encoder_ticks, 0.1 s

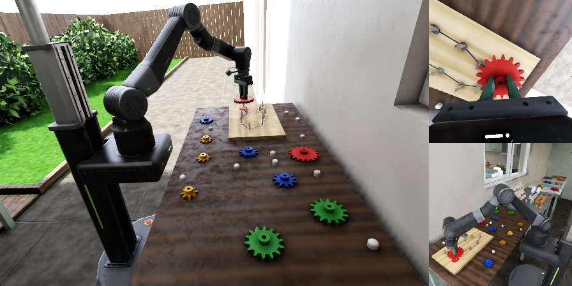R joints -52 60 53 0 67 21, 515 481 97, 0 -1 -100, -52 86 -1, 26. Torso joints 462. Base. Camera 441 -816 490, -8 89 -46, 100 4 -8
1454,2726,2656,2047,2814,2290,26,462,0,0,2048

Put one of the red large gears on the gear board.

1445,2748,2624,2047,2817,2284,0,462,0,0,2048
